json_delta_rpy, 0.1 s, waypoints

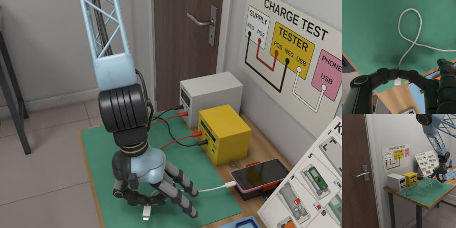R 544 -95 44, 13 -5 -99, 94 -31 14, 0, tips 0 -13 159, 30 104 172, 0 7 161, -30 105 171. Camera 480 -601 692, 18 78 -60, 97 -22 0

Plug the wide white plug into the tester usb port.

{"arm": {"position": {"x": 8.4, "y": 9.3, "z": 22.1}, "rotation": {"roll": 0.0, "pitch": 0.0, "yaw": 13.1}, "thumb": {"thumb_x": 0.0, "thumb_y": 6.0, "thumb_z": -3.9}, "index": {"index_x": 0.0, "index_y": -3.5, "index_z": 1.8}, "middle": {"middle_x": 0.0, "middle_y": -11.0, "middle_z": -7.0}, "ring": {"ring_x": 0.0, "ring_y": -7.6, "ring_z": 4.0}}}
